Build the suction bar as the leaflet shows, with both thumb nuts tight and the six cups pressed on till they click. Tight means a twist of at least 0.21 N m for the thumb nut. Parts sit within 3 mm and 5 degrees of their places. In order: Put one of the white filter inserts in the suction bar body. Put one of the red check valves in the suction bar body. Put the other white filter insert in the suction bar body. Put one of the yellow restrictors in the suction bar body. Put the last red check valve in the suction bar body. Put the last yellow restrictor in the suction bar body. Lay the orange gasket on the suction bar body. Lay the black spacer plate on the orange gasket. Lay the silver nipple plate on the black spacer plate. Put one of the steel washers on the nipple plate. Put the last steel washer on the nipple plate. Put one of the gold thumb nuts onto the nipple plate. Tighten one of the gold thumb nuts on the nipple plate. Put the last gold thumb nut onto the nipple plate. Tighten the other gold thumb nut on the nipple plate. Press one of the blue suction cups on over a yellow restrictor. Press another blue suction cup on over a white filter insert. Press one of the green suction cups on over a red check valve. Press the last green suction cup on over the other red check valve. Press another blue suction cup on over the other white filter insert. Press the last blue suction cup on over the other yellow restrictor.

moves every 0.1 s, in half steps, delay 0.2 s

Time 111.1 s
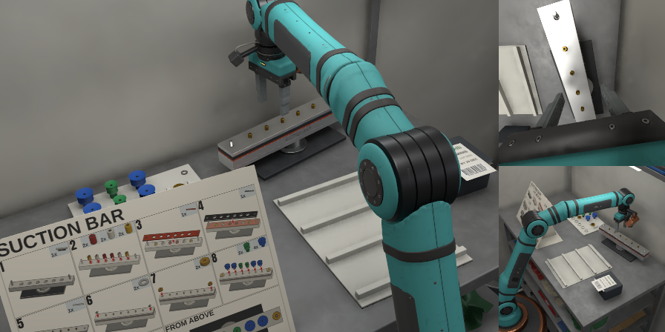C536 R502679554501600500439501580053

R361532448
R363542449
R368548449499502502500
R375552453
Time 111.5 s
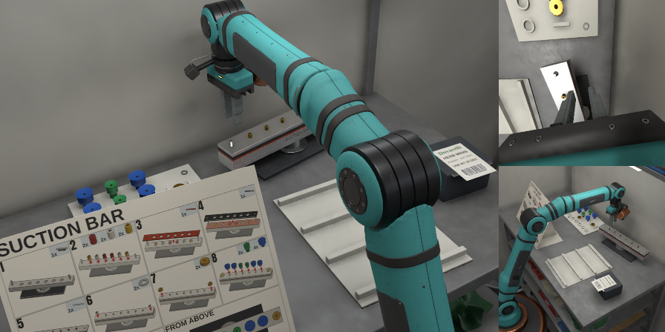C536 R479683545501600501439500580025

R390554457
R423558470
R456558482
R485542494
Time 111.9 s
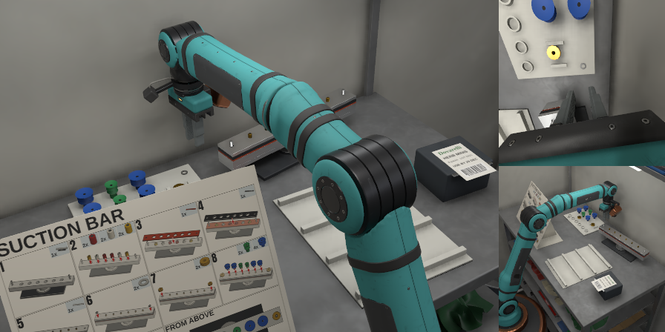C536 R459692538501600500440500580025

hold
hold
hold
hold
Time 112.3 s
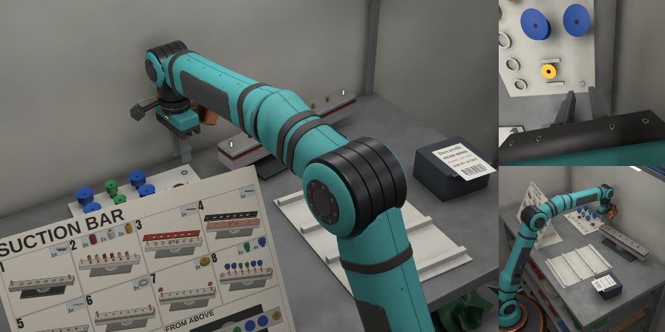C536 R455699537500600500440500580025

hold
R501498498
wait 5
R500516500
R498534499
R498550499
R500552497
